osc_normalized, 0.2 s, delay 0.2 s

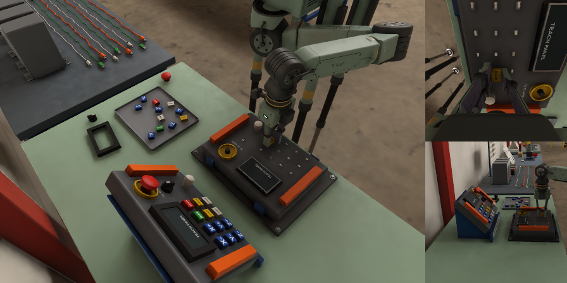R 496 252 80, 0 0 -100, 100 -4 0, 19. Base. Camera 962 545 716, -41 -49 -77, -74 67 -3

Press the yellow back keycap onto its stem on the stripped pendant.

[0.000, 0.000, -0.009, 0.000, 0.000, 0.007, 1.00, 0.000, 0.000, 0.000]
